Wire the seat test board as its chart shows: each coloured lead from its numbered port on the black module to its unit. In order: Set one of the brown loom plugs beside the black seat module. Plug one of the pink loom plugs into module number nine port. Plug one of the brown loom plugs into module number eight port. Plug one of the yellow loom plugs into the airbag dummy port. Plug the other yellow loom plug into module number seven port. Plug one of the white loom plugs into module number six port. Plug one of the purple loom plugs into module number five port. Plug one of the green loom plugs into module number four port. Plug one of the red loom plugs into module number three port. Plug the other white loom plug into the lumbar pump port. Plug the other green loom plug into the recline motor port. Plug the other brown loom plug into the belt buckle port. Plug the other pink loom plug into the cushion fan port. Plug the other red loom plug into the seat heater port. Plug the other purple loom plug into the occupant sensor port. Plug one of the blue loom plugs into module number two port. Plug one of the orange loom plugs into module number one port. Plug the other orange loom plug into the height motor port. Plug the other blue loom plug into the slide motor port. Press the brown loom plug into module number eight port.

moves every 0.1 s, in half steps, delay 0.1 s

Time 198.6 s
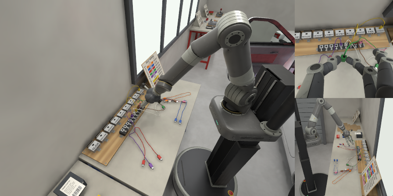C541 R490680442454583532554498584012t500480676i530595676m500516677r470595676e572543389

R409580505529486523500e395604472
R408586510529488523500e397612491
R426586514525492518500e410612503
R450584515517496515500
R472568513509496508500
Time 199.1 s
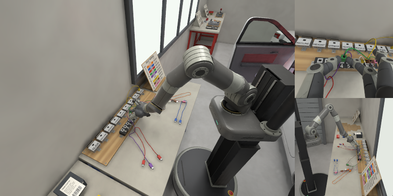C541 R466702442436563544546486588012t500480676i530595676m500516677r470595676e545571382

R484548513
R493526511501500502500
R499510506t500512495m500484493
R500502503t500508497i500499500m500490496r500499500
Rt500507497m500492497
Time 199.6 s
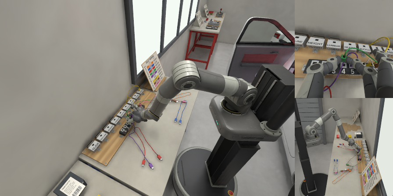C541 R462713444433558545545484588012t500480676i530595676m500516677r470595676e538583382

hold
Ri500501500
hold
hold
R498504494497500497500
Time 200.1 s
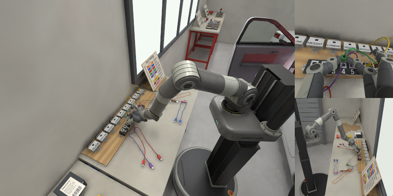C541 R462713444433558545545484588013t500480676i530595676m500516678r470594677e538583382

R497508487498498494500
R498512491
R500516497
R505512506498498501500
R510506510498494501500
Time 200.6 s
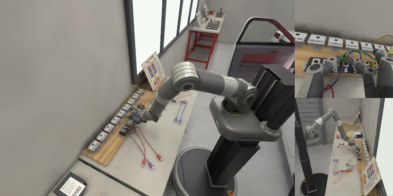C541 R462716442434561544544484588013t500480676i530595676m500516678r470594676e537585382

R513502513500492500500m500490496r500501500
R514500514500492500500m500491497
R513500513500492500500
R513500513500494500500t500507498
hold
